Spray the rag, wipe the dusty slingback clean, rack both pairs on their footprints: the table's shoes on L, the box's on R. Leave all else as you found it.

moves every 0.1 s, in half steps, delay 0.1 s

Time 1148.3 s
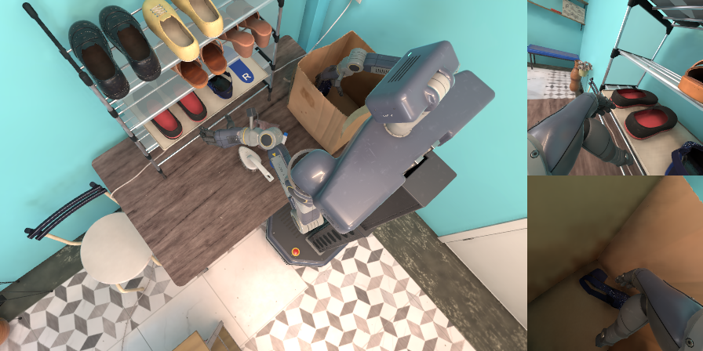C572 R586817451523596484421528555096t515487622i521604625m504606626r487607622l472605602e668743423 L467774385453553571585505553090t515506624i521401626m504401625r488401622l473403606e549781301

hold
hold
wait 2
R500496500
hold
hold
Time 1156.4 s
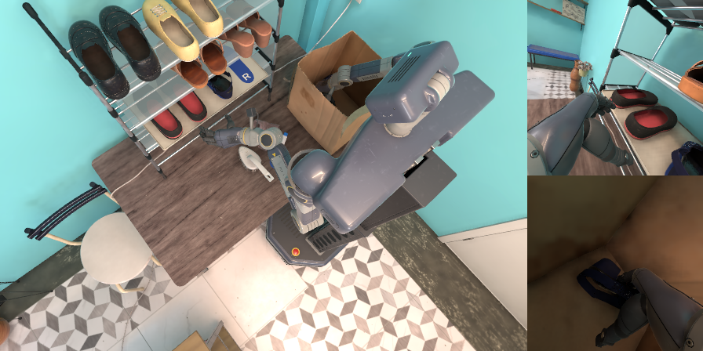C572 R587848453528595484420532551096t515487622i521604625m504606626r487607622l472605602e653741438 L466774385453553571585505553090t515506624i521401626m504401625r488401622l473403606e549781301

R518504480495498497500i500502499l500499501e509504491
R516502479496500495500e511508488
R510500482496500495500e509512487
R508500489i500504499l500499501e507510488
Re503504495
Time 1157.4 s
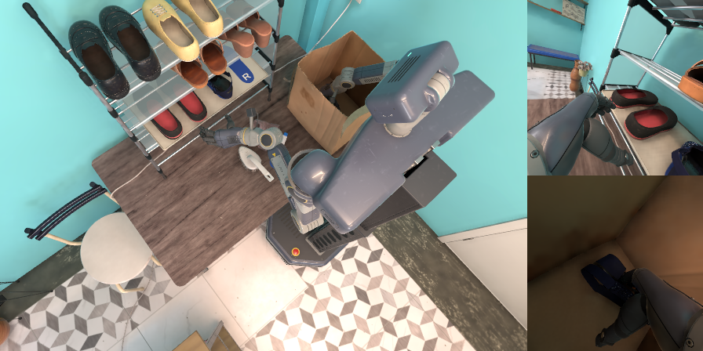C572 R591849449531593481421537548096t515487623i521608624m504606626r487607622l473602604e656743434 L467774385453553571585505553090t515506624i521401626m504401625r488401622l473403606e549781301

Ri501500500
Rl498502499
R498498508500502500500l498503499
R495498518503504499500l498503498
R494500528505506498500i500499500
R494500536506508497500l500501499
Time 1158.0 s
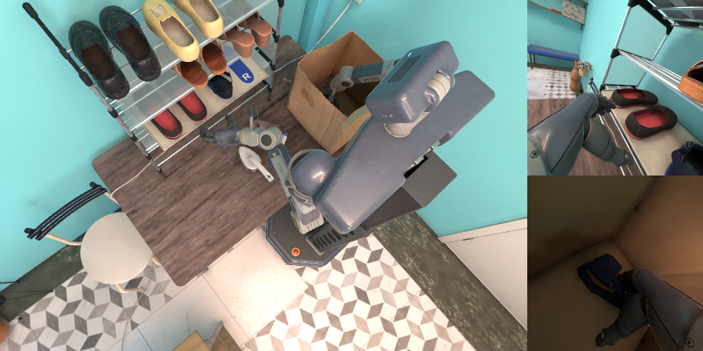C572 R590849453531593481422537551096t515487623i522607624m504606626r487607622l471604602e655744435 L467774385453553571585505553090t515506624i521401626m504401625r488401622l473403606e549781301

R502504538507510495500l501500500
R514508537507512495500
R522510535508510498500
R525510530508510498500
R519508519506508497500l500499501
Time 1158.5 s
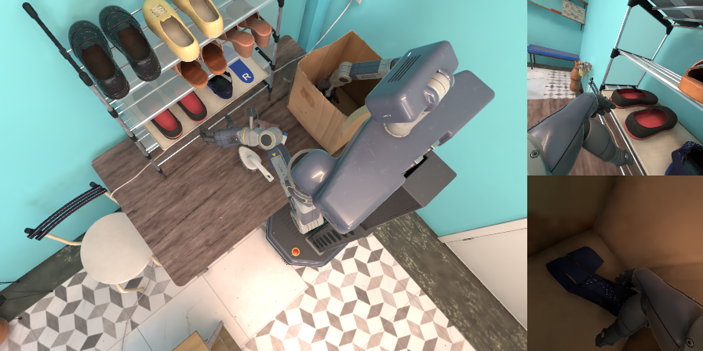C572 R594852463533593484429536561096t515487622i521606624m504606626r487607622l472605602e653746434 L467774385453553571585505553090t515506624i521401626m504401625r488401622l473403606e549781301

R511504513504504497500
R506502506l499500500
Rl500501500
hold
hold
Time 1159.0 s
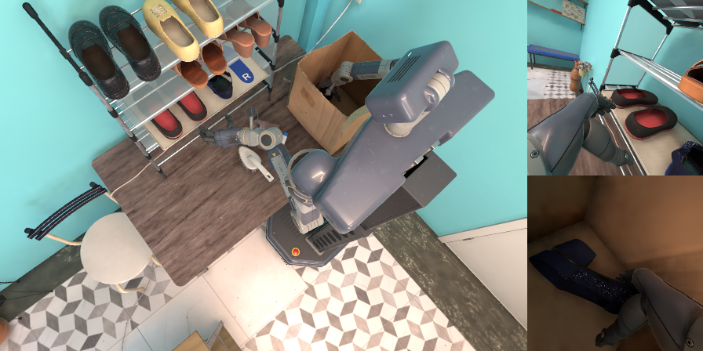C572 R596853465534593485431535563096t515487622i521606624m504606626r487607622l472605602e653746434 L467774385453553571585505553090t515506624i521401626m504401625r488401622l473403606e549781301

hold
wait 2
Rt500512502i500490502m500495500r500494500l500496502
Rt500519502i500483502m500488500r500487500l500491505
Ri500485501
Rt500512500i500489500m500489500r500489500
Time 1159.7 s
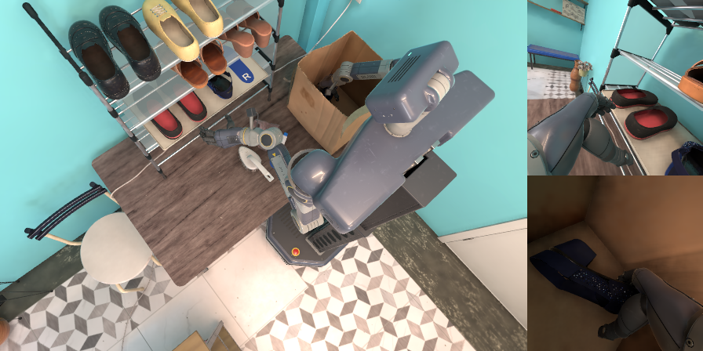C572 R596853465534593485431535563072t515505625i521589626m504595626r487595622l472597606e653746434 L467774385453553571585505553090t515506624i521401626m504401625r488401622l473403606e549781301

Rt500512500i500489500m500489500r500489500l500491503
Rt500513500i500489500m500488500r500489500l500489503
Rt500512500i500501500m500488500r500489500l500490502
Rt500509500m500488500r500488500l500487500
Rt500508500m500487500r500488500l500489500
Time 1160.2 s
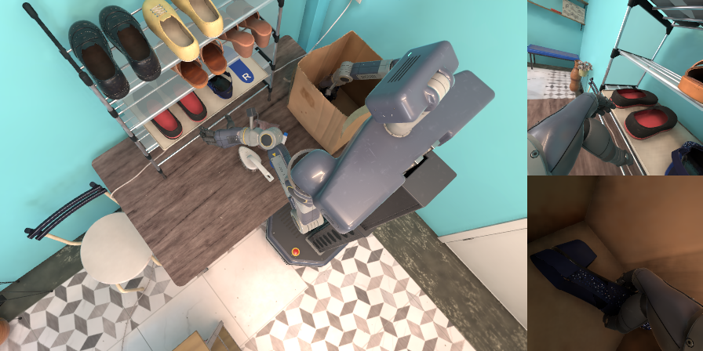C572 R596853465534593485431535563047t515520625i521585626m504578626r487576622l472578609e653746434 L467774385453553571585505553090t515506624i521401626m504401625r488401622l473403606e549781301

Rt501506499i500494500m500498499r500497500l500496500
Rt502524493i499483498m501495497r500502500l500501500
Rt504540484i499476496m501490496
R498498499t504541482i499479495m501486496r501496499
R497498501t505541482i499475494m500482495r501491498l500498500
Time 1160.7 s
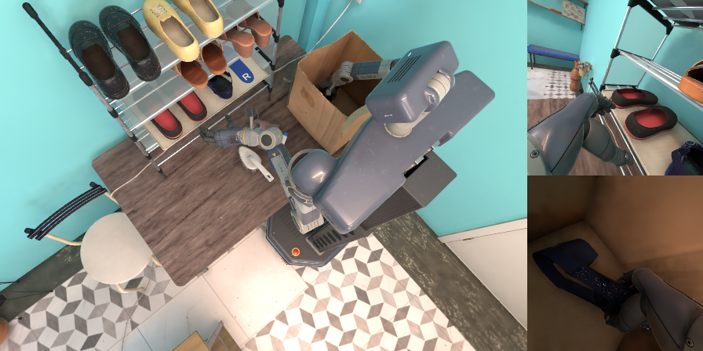C572 R596852465534593485431535563040t515525624i521579625m504579626r487577622l472578609e653746434 L467774385453553571585505553090t515506624i521401626m504401625r488401622l473403606e549781301

R498498504i499474494m500481495l500496500
R498496504
R498496504t503540482
R498496504
R498498504
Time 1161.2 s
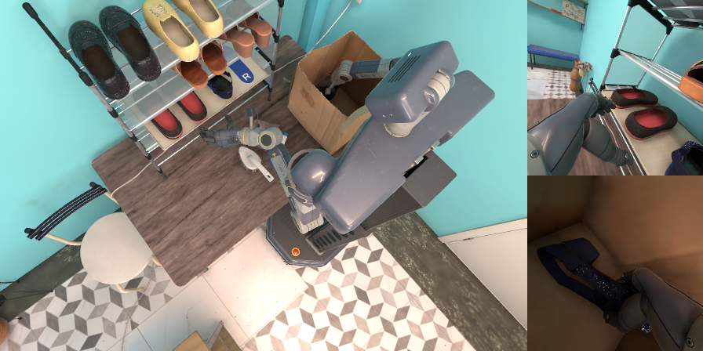C572 R595852467534593485431535563039t517524624i520579625m503578626r487574622l472574609e652746435 L467774385453553571585505553090t515506624i521401626m504401625r488401622l473403606e549781301

R498498504
R498496504
Rt501541482i500475494m501483495
hold
hold
R498486492
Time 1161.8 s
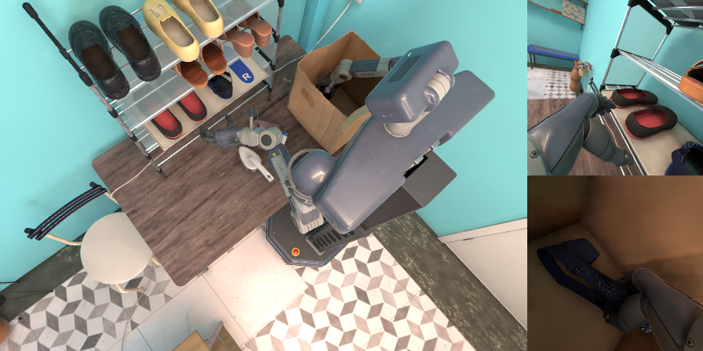C572 R595852468534593485431535563039t517524624i521579625m503578626r487574622l472574609e652746435 L467774385453553571585505553090t515506624i521401626m504401625r488401622l473403606e549781301

R496472486
R497456480502500501500e522476501
R499438477
R504422475503498504500
R508412473503498506500
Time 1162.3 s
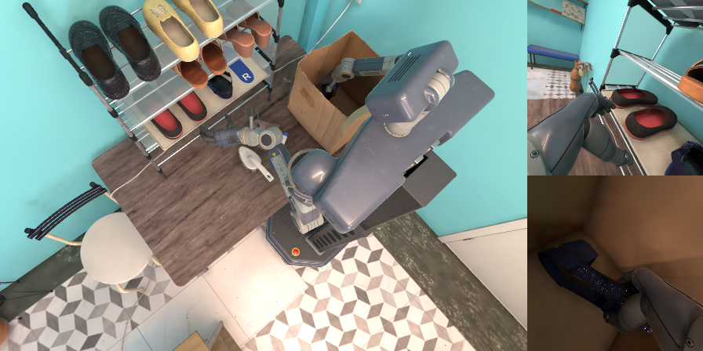C572 R594841464533593486430534563039t517524624i521579625m503578626r487574621l472574609e660739434 L467774385453553571585505553090t515506624i521401626m504401625r488401622l473403606e549781301

R510408474503498506500t500541482
R508408477503498504500e540446490 L504498497501502503500
R506406481503498504500e533440493 L525488500500510509500
R504404484502498505500e531440489 L548474504500518513500
R504402489502498505500e526438489 L571462507500524521500
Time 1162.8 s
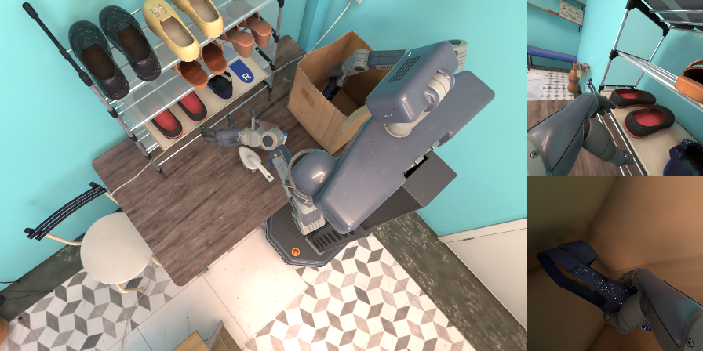C572 R596812458528596491427527563039t516524624i521579625m503578626r487574621l472574609e672724430 L472771386455550574588510546090t515506624i521401626m504401625r488401622l473403606e553779297

R503400490504498505500e524432490 L588456510501530528500
R502398492504498505500t499541482 L593458514500532530500
R498398495502498505500 L592460523500534530500t500495501i500503500m500504500r500504500l499501501
R499398497503498504500 L590464531503534529500
R498398499503498504500e511430481 L590470536501534528500t500498500i500501500m499500500
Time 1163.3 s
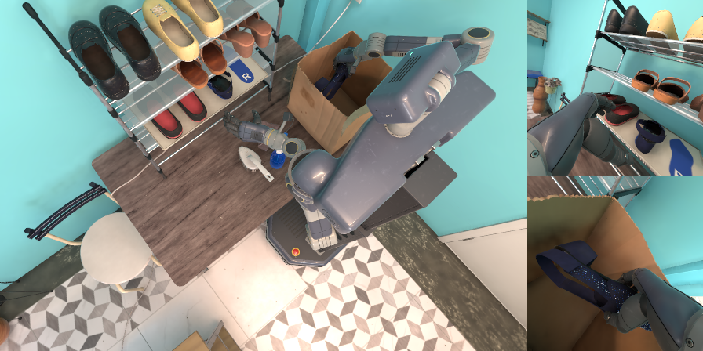C572 R597787457524597495425522562039t515524624i521579625m503578626r487575621l472574609e678706426 L495760392466541584592533521085t515503625i521403626m504403625r488403622l472404606e559773282

R499398497503500504500e514434474 L588476539500534530500t500489501i500503501m500502500
R497400496503500504500e510442474 L588478543502534530500t499500500i500501500m500501500
R494408499499496502500e500448484 L588478548502534530500t500490501i500505500m500504500
R485420506494494499500e485462506 L589478551500534530500t500504499i500499499m500500499
R467444514482492490500e463492551 L587478550500534530500t500495500i500501500m500502500
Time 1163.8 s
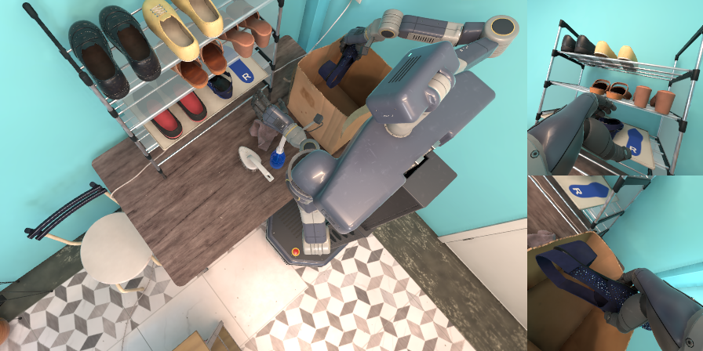C572 R596760458522597497423519561039t515524624i521579625m503578626r487575621l472574609e678690422 L521753405483534592581559493073t515495626i521408626m504406625r488404622l472404607e552775282

R450468521473488483500e435506585 L586480551500534530500t500506499i500498499m500499500
R440486526469484478500e410510599 L585480553500534530500
R436492529468484476500e394524597 L584478551501534528500
R439494524467484477500e391522582 L582480547499532527500m500499500
R445494518470486479500e396510562 L574482540500528525500
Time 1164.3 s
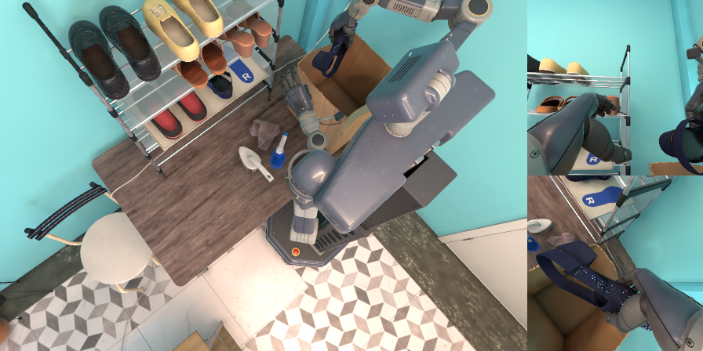C572 R582754464542588476423548541039t515524624i521579625m503578626r487575621l472574609e653694445 L546748421504534594555578470080t515500625i521405625m504406625r488404622l472404607e543780295

R462494511479490484500e420502538 L555484525501522519500
R477496504487494491500e450500521 L534490514500514512500
R491496500 L517494502
R499496497500498500500 L506496497500502500500
hold
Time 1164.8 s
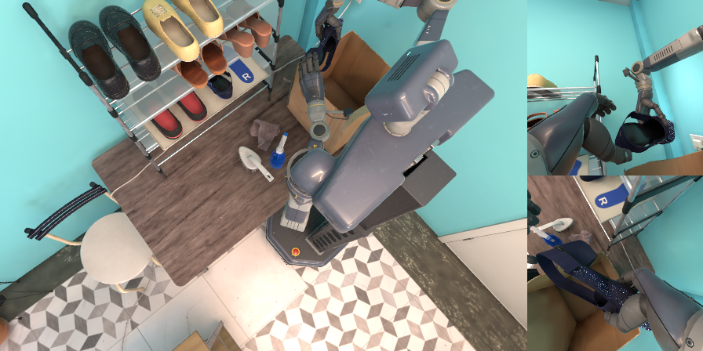C572 R575753466553578467426562528039t515524624i521579625m503578626r487575621l472574609e641694451 L557745427513535593540584462080t515501625i521405625m504405625r488405622l472404607e539781302

R499498497
L496500498
hold
L497500496
R498498495 L497500496
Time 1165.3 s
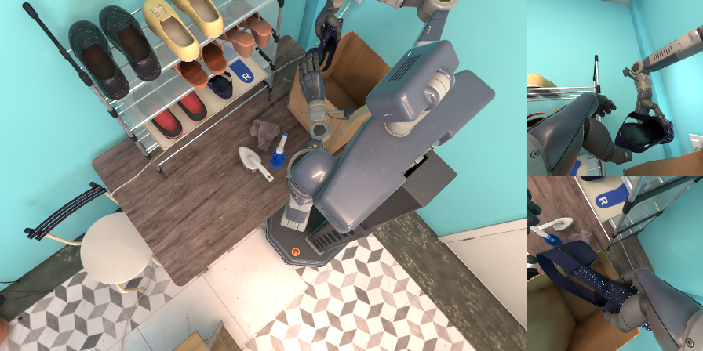C572 R575753466553578467426562528039t515524624i521579625m503578626r487575621l472574609e641694451 L557745428513535593540584462080t515501625i521405625m504405625r488405622l472404607e539781302

hold
hold
hold
L505506512501496498500t500504500i500496500m500496500r500497500l500497499
L511514529502492496500
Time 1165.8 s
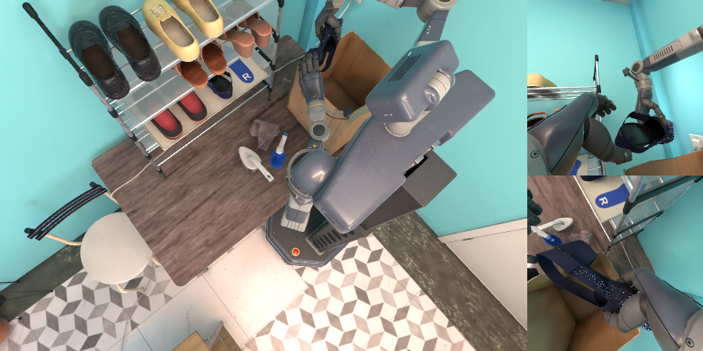C572 R575753466553578467426561528039t515524624i521579625m503578626r487575621l472574609e640694451 L557746429512535593541583463083t515502625i521404625m504404625r488404622l472403606e538782303

L516518538502490496500
L515520543499490497500r500499500
L510516540
L507512533501498498500
L504510525
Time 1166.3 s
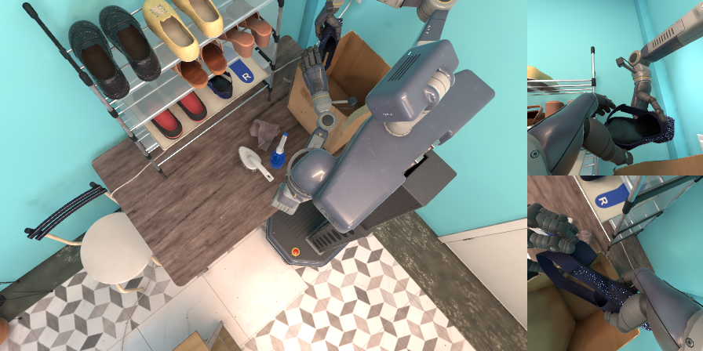C572 R575753466553578467426561528039t515524624i521579625m503578626r487575621l472574609e640694451 L560751442507534594545583467088t515505624i521401625m504401625r488401622l472402606e531782319

L502508522
L500506516
L500504509
hold
hold
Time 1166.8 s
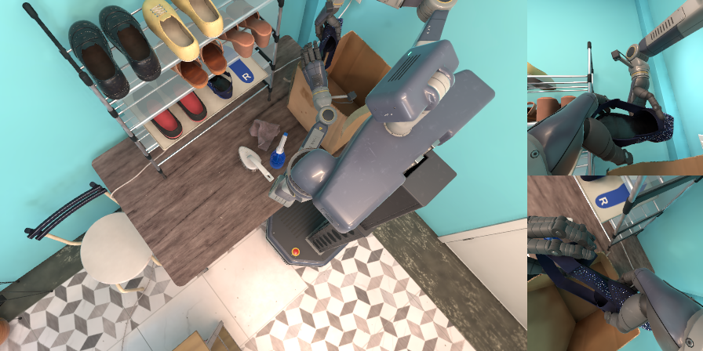C572 R575753466553578467426561528039t515524624i521579625m503578626r487575621l472574609e641694451 L560753445507534594545583466088t515505624i521401625m504401625r488401622l472402606e530781324

L502498496t500496500i500506500m500504500r500504500l500504502
Lt500488500i500514500m500512500r500511500l500511503
Li500513500m500512500r500511500l500511503
Lt500490499i500513500m500512500r500511500l500511501
Lt500490500i500513500m500512500r500512500l500512500
Lt500489500i500512500m500512500r500512500l500511500
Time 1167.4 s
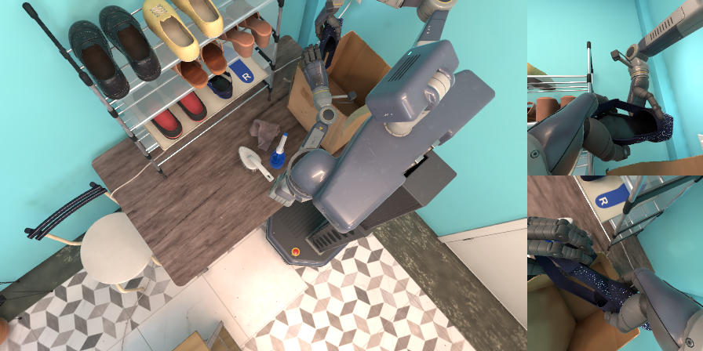C572 R575753466553578467426561528039t515524624i521579625m503578626r487575621l472574609e641694451 L560753445507534594545583466055t515490624i520421625m504419625r488418622l472420609e530781324

Lt500501500i501501500m500512500r500512500l500511500
Lt500499500i501501500m500500499r500505500l500501500
Lt501480498i500509499m500503499r500503499l500499500
Lt502461492i499518496m500508497r500505499
Lt504450484i499525493m500513496r500507498
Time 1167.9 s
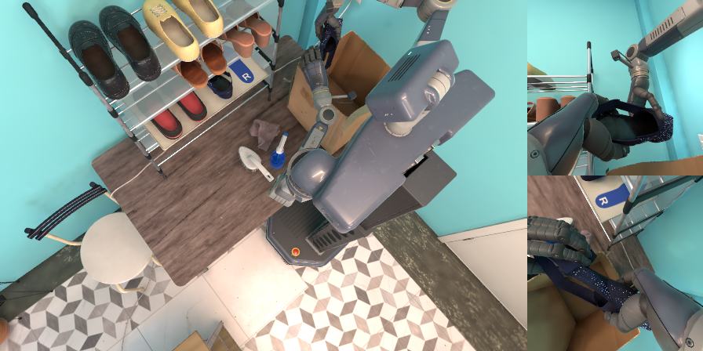C572 R575753466553578467426561528039t515524624i521579625m503578626r487575621l472574609e641694451 L560753445507534594545583466050t515489624i520423625m504424625r487426622l472426609e530781324

Li500526493m501514496r500507499l500501500
Lt504451483i500527493l500502500
L498498495500500500500t504451483i500528493m501515496l501503500
Lt504450482i499529492m500517496l501504500
L499498497t504450482
Rt499531488i500481496m501486496r500495499
Rt499511497i500494499m501495499r500498500 Lt504449481i500530492m501518495r501507498l500503500
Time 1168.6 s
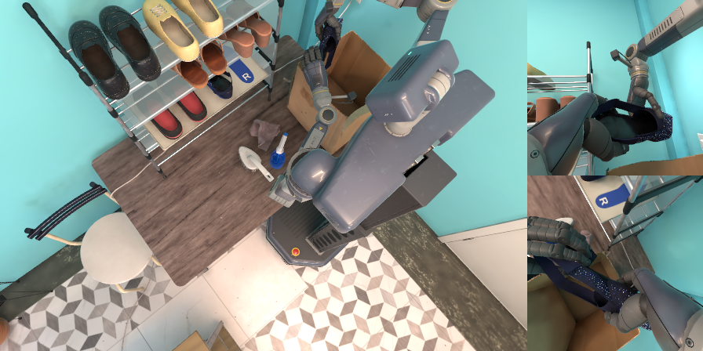C572 R575753466553578467426562528040t515523624i521579625m503578626r487575621l472574609e640694451 L560753445507535594545583466049t516488625i520423625m503425626r487426622l472430609e530781324

Rt500499500i500501500m500501500r500501500l500501500
Rt500498500i500502500m500502500r500502500l500503500
R500498496t500498500i500503500m500503500r500503500l500504500 Lt504448481i501530492m501518495l501503499
Rt500497500i500504500m500504500r500504500l500505500
Rt500485500i500511500m500511500r501511500l500512500
Rt500479500i500516500m500516499r501517500l500516498 Lt503447481i499531491l500502500
Rt500484500i500510500m500511499r500512500l500512497
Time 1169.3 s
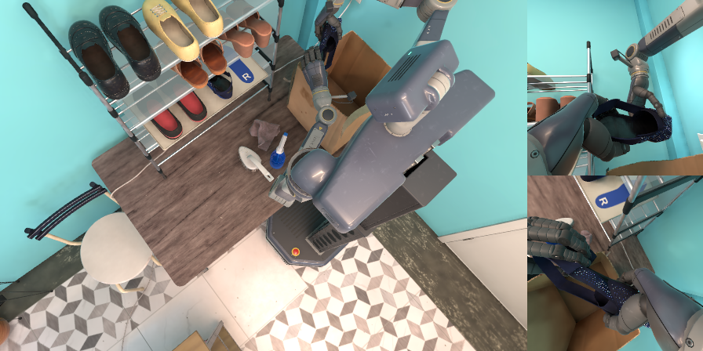C572 R575753466553578467426561528062t515512624i521590626m503589626r487585622l472586610e641694451 L560753445507535594545583466049t517489625i521424626m504426626r488427621l473432609e530781324

Ri500501500m501502500r500505500
Ri500496500m501497500
Rl500501500
Ri500499500m500499500
hold
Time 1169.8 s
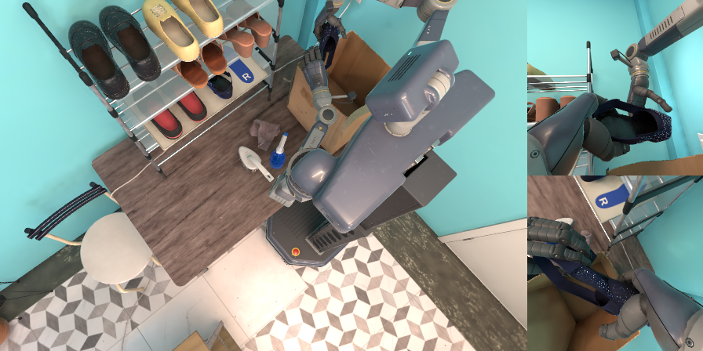C572 R575753466553578467426561528078t515500624i521593626m504593625r488594622l472595607e641694451 L560753445507535594545583466049t517489625i520424626m504426626r488427621l473432609e530781324

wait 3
R502498496
hold
hold
R500498496
hold
R497496496t500496500i500504500m500504500r500504500l500503499
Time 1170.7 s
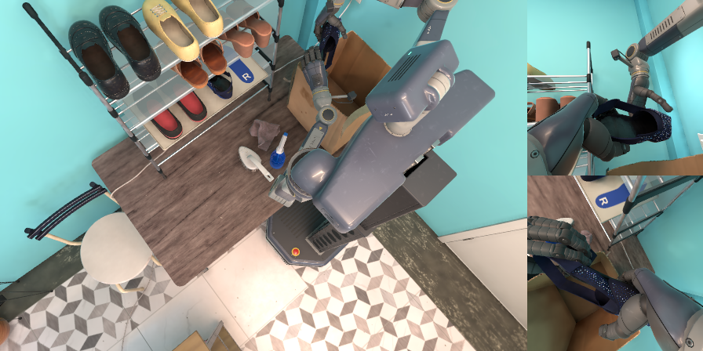C572 R575753466553578467426561528079t515500624i521594626m504594625r488594622l472595607e641694451 L560753445507535594545583466049t517489625i520424626m504426626r488427621l473432609e530781324

R487486502t500488499i500512499m500512500r500509500l500508496
R477472508i500511499m500512500r500509500e473498508 L500498496
R469458515r500508500l499507496e462502511 L498498495
R469448519e458498511 L497496494499500497500
R475440521e458496509 L487490486493500487500
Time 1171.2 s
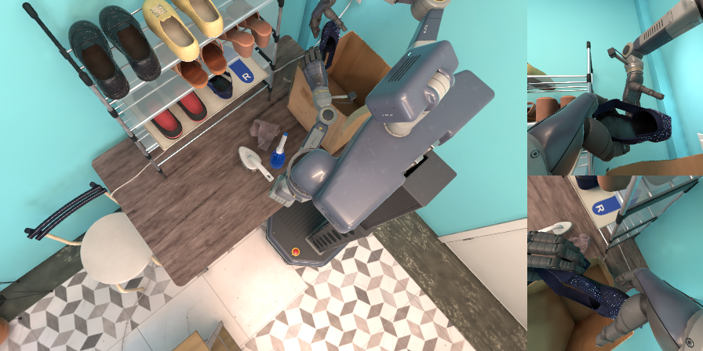C572 R569744470553578467426561528096t515488623i521605624m504606625r487606622l472603603e634694453 L560753445507535593546582466049t517489625i520424626m504426626r488427621l472432609e530781324

R483438518e461498508 L478484474487500474500
R489452512 L466478463479500463500
R494470506 L458474456474500456500
L454480450473496453500
R499496497 L454486447475492454500
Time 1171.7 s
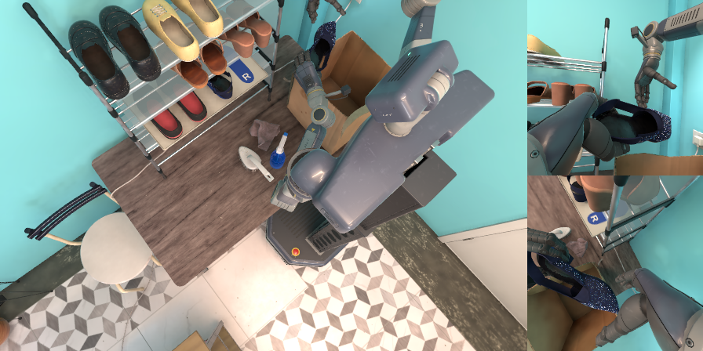C572 R566734474553578467426561528096t515488623i521605624m504606625r487607622l472602603e628692453 L551748435521548585571553453049t517489625i520424626m504426626r488427621l473432609e531782319

L453498440475484459500
L451506435476478464500
R500498496 L448514428477470467500
L444522424478464470500
L443528421479458472500
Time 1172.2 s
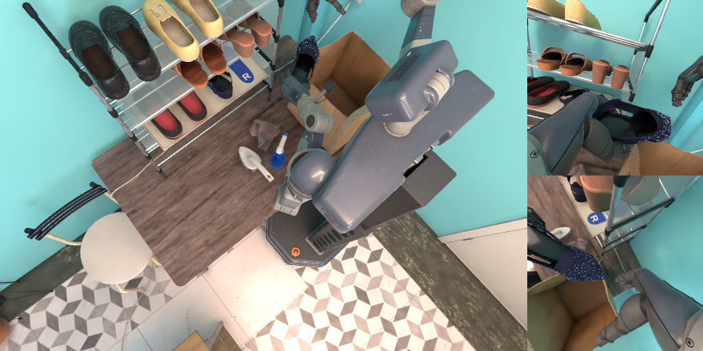C572 R566734474553578467426561528096t515488623i521605624m504606625r487607622l472602603e628692454 L537751417521558579593514465049t517489625i520424626m504426626r488427621l473432609e534782314

L444534424479454475500
L449536431485454481500
L454538443489454487500
L463542459497452494500
L470546475506452501500
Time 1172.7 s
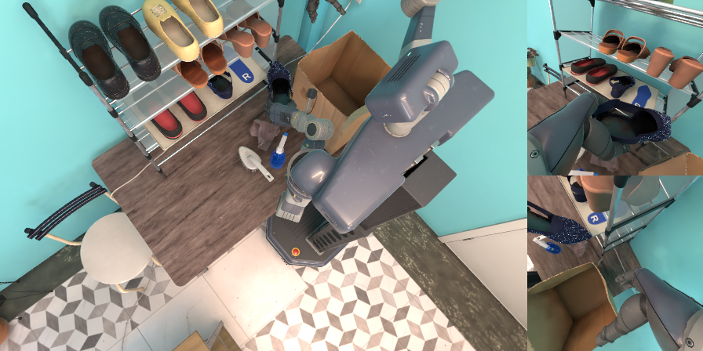C572 R566734474553578467426561528096t515488623i521605624m504606625r487607622l472602603e628692454 L523762400498565576600495507049t517489625i520424626m504426626r488427621l473432609e536782309

L481546492513454509500
L489542503516458513500
L494528506514468512500
L497516505510482508500
L497508501505492503500
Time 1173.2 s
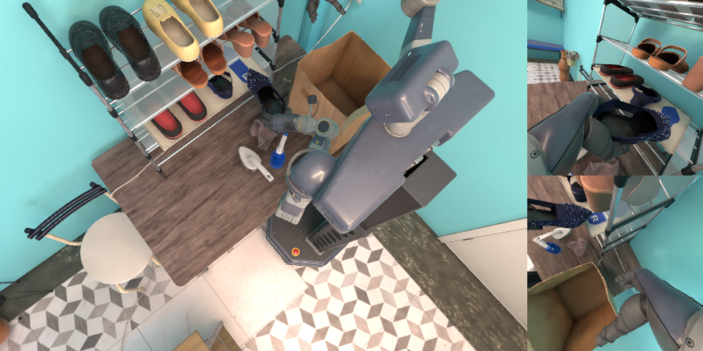C572 R566734474553578467426561528096t515488623i521605624m504606625r487607622l472602603e628692454 L519772400467555577592501539049t517489625i520424626m504426626r488427621l473432609e535782309

hold
hold
hold
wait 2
L502498496
hold
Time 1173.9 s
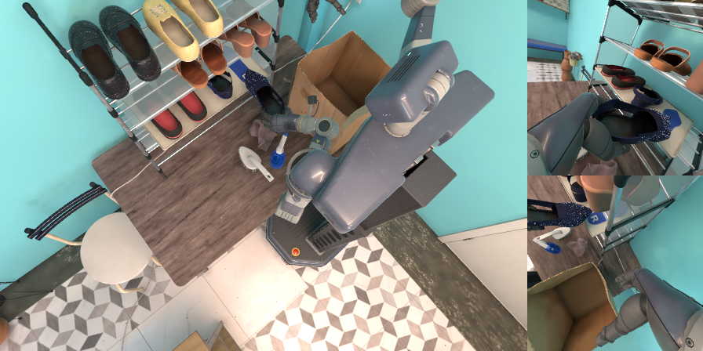C572 R566734474553578467426561528096t515488623i521605624m504606625r487607622l472602603e628692454 L519772400466555577592501540049t517489625i520424626m504426626r488427621l473432609e535782309

hold
hold
L490498518502496501500
L480500541500492500500
L469502561499490502500
L463504571499490502500
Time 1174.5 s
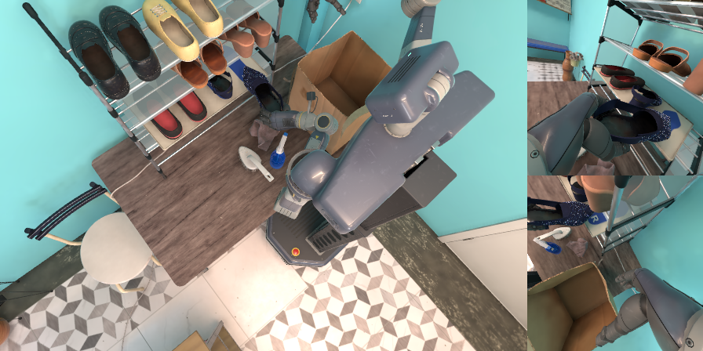C572 R566734474553578467426561528096t515488623i521605624m504606625r487607622l472602603e628692454 L515772409462555575590502545049t517489625i520424626m504426626r488427621l473432609e532782320

L461504575498488499500
L460502574498488499500
L461502572500488500500
L462502573500488500500
L463502576499490502500
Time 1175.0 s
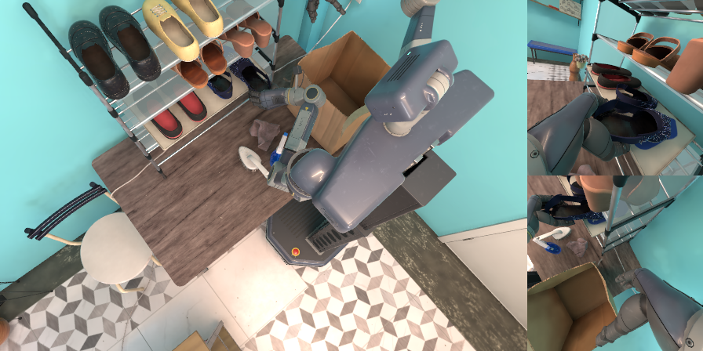C572 R566734474553578467426561528096t515488623i521605624m504606625r487607622l472602603e628692453 L503774430453556568583503555049t517489625i520424626m504426626r488427621l473432609e527775342

L462504573499490502500
L470508559498490499500
L477512542499494497500
L487516525499496497500
L493518512
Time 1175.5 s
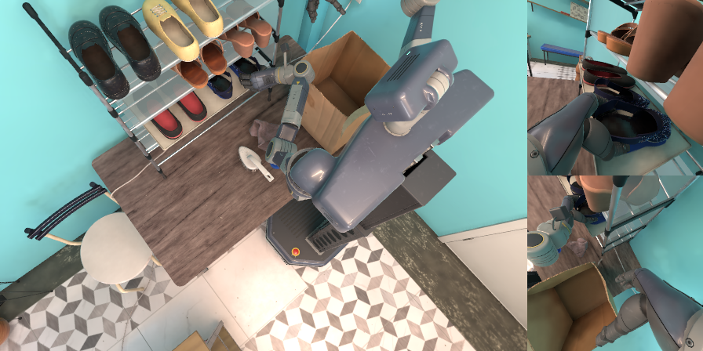C572 R566734474553578467426561528096t515488623i521605624m504606625r487607622l472602603e628692453 L495777445448557564579503561049t517489625i520424626m504426626r488427621l473433609e526767357

L495514504500500500500
L496508503500500500500t503449483i500529492m501516496r500505499l500502500
Lt501460490i501520496m501509498r500499500l500496501
Lt499488499i501499500m500493500r500490501l499482501
Lt498510500i501484500m500483500r500483500l498477499
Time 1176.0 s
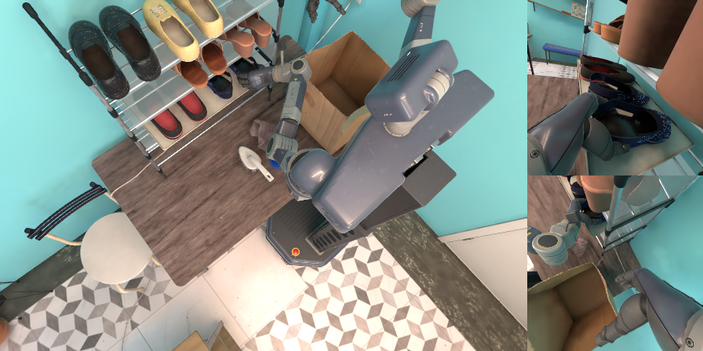C572 R566734474553578467426561528096t515488623i521605624m504606625r487607622l472602603e628692453 L494780447448558563578503562050t517488625i521423626m504424626r488425622l472429610e527766358

Lt499514500i500483499m500482499r500485500l500482497
Lt500516499i500485498m500487499r500488499l502491497
Lt500506499i500491498m500496499l501495498
Li500498500r500497500l500497499
Li500503501
